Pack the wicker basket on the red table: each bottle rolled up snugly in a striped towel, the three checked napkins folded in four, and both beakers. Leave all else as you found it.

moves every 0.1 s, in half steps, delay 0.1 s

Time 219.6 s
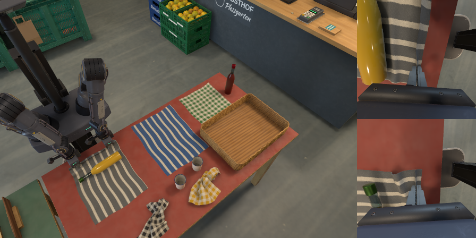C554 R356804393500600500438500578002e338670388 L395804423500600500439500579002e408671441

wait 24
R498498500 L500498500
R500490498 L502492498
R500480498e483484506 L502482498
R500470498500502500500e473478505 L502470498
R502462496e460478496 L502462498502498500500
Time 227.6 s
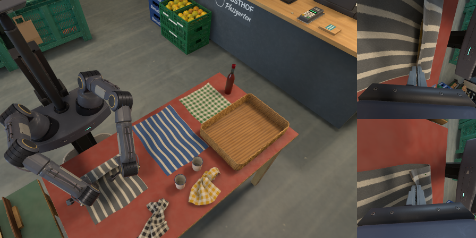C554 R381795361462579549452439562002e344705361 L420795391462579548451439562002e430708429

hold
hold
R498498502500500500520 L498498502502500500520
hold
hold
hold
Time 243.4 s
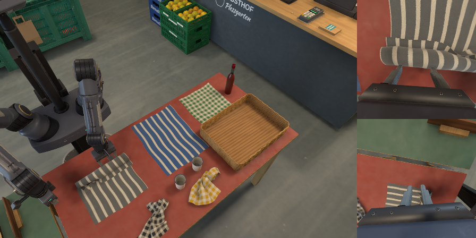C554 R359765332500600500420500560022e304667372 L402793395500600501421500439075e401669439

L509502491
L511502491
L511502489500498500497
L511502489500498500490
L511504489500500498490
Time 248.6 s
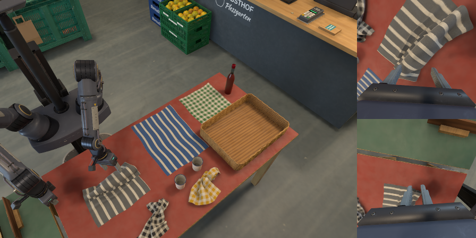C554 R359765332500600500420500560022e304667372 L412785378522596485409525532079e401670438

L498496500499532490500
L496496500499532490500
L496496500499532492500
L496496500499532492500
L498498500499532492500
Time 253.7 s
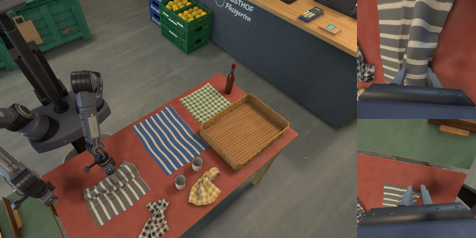C554 R359765332500600500420500560022e304667372 L412798372523593471442537573051e398676430

L481490526506500505500
L479492528508500505500
L479494528507500507500
L481496528507500507500
L483496526509500507500
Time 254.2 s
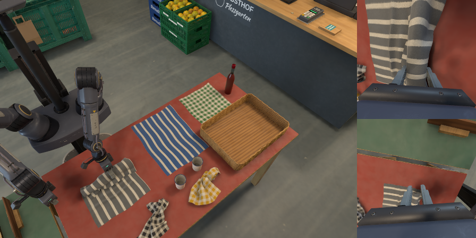C554 R359765332500600500420500560022e304667372 L406797379517596478440528575050e402674433

L481498524513500510500
L483498522515500512500
L486498519519500514500
L488498519522500519500
L488498517524500521500
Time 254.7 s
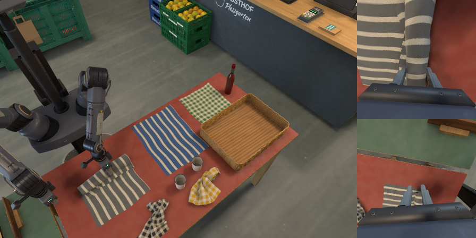C554 R359765332500600500420500560022e304667372 L402798384506600493438509578050e411677435

L488498517524500519500
L488498515524500519500
L490498513524500519500
L493498509524500519500
L495496506524500521500
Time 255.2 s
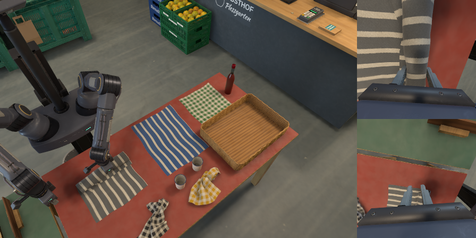C554 R359765332500600500420500560022e304667372 L399798387485597519440476576051e422689433

L497498506526500521500
L498500504524500519500
L498500504522500517500
L497500506519500514500
L497500506513500510500
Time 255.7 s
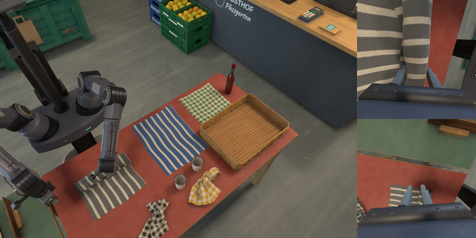C554 R359765332500600500420500560022e304667372 L399798388469586539447450568051e425702428

L500500504508500505500
L500500504504500502500
hold
hold
L500496502
hold
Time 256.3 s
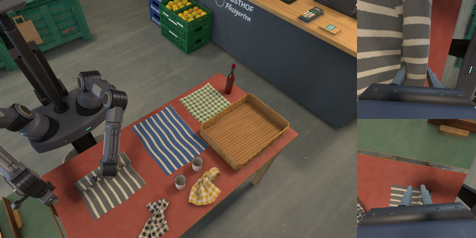C554 R359765332500600500420500560022e304667372 L399798388466584542448446566051e425704427

L500496502
hold
L500496502
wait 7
L500498502500500500512
hold
hold
hold
hold
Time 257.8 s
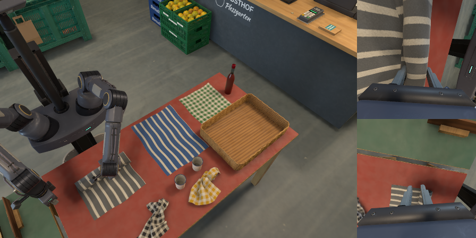C554 R359765332500600500420500560022e304667372 L399798388467584542448446566054e425704427

hold
L500500502
L500504504494500495500
L498506504489500491500
L498504502483500486500
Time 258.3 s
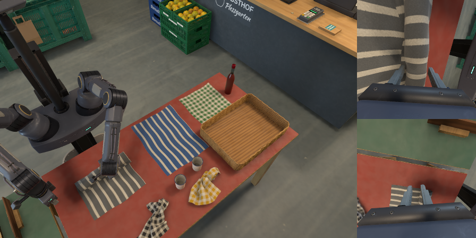C554 R359765332500600500420500560022e304667372 L399799388469587539446450568063e425701428

L500502502476502481500
L500500500472502479500
L502500500472500479500
L502502500472498479500
L500500500472500479500
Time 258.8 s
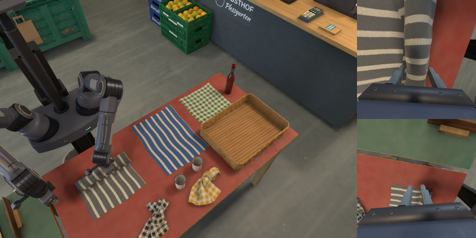C554 R359765332500600500420500560022e304667372 L399800388485597519440476577063e423691432

L500500500472500479500
L502500500472500479500
L502500500472500477500
L502498500474500477500
L500498500472500479500
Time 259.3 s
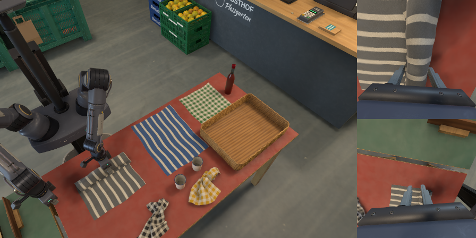C554 R359765332500600500420500560022e304667372 L400800387507600493439510578063e411679435

L500500498472500479500
L500500500476500481500
L498502504483500488500
L497506506487500490500
L502500504485500488500e297550479
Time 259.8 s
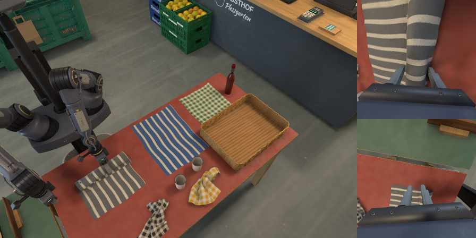C554 R359765332500600500420500560022e304667372 L399801387522593471443536574062e370673428

L502496500485500488500e306572490
L504494496487500488500
L505496494493500493500
hold
hold
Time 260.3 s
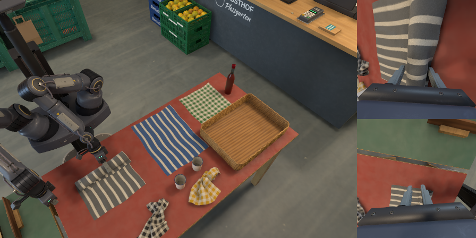C554 R359765332500600500420500560022e304668372 L400800387528589464446546570063e342684427

hold
hold
L500500502498500500460
L500500502498500500460
L500500502500500500460
hold
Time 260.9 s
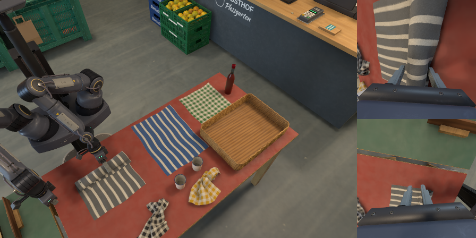C554 R359765332500600500420500560022e304667372 L400800387529588463446547570062e341685427

hold
L502498502500500500490
L502498502500500500490
L502498502498500500490
hold
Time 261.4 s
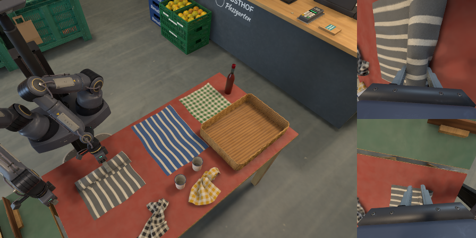C554 R359765332500600500420500560022e304667372 L400800387529589463446547570051e341685427

hold
L500500502
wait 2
L499502506508498505500
L499500506513498508500
L499504506515500512500
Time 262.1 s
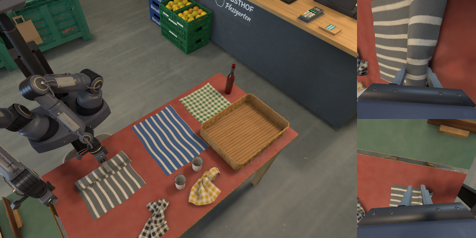C554 R359765332500600500420500560022e304667372 L400800387527591468444542571051e352679427

L502496500511502511500e715444518
L504492498511502509500
L504492500513500510500
L504492498517498514500
L502492498522500519500
